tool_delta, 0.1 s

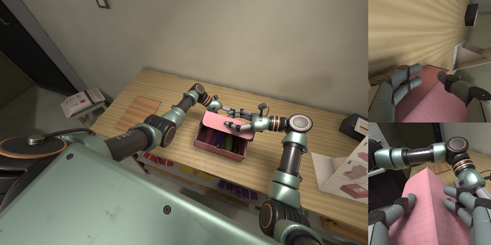R 195 488 351, -89 30 35, 42 23 88, 43, tips 0 -30 145, 12 30 146, -12 30 147. L 243 617 449, 79 53 -31, 49 -85 -19, 24, tips 0 21 145, 12 -20 146, -12 -20 146. Base. Camera 696, 0 83 56, 100 0 0

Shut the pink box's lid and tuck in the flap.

R485490505494499482489t500507498i500495499m500495499 L501500500500500500501t500499500i500500501m500501500 B500500500
